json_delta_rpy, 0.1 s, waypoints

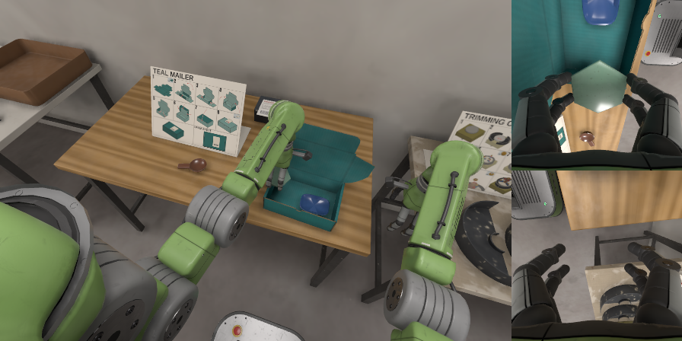R 542 -276 939, 0 1 -100, 100 -6 0, 91, tips 19 -53 147, 18 53 146, -18 53 146, -18 -54 147. L 583 100 920, 0 0 -100, -100 -2 0, 76, tips 19 49 146, 18 -43 146, -18 -43 146, -18 49 146. Base. Camera 104 22 1584, 57 19 -80, 31 -95 0

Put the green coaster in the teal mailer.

{"right": {"position": {"x": -0.5, "y": -2.4, "z": -0.2}, "rotation": {"roll": -0.6, "pitch": 0.0, "yaw": -0.1}, "grip": 0.73, "thumb": {"thumb_x": 0.0, "thumb_y": -0.8, "thumb_z": 0.1}, "index": {"index_x": 0.0, "index_y": 0.7, "index_z": 0.2}, "middle": {"middle_x": 0.0, "middle_y": -0.2, "middle_z": 0.1}, "ring": {"ring_x": 0.0, "ring_y": -0.2, "ring_z": -0.4}}, "left": {"position": {"x": 5.7, "y": -40.3, "z": -65.4}, "rotation": {"roll": 0.0, "pitch": 0.5, "yaw": -3.6}, "grip": 0.48, "thumb": {"thumb_x": 0.0, "thumb_y": -22.6, "thumb_z": -2.7}, "index": {"index_x": 0.0, "index_y": 33.7, "index_z": -7.7}, "middle": {"middle_x": 0.0, "middle_y": 33.7, "middle_z": -7.6}, "ring": {"ring_x": 0.0, "ring_y": -38.6, "ring_z": -6.9}}, "base": {"forward": -0.2, "left": -0.4, "turn_left": 0.0}}
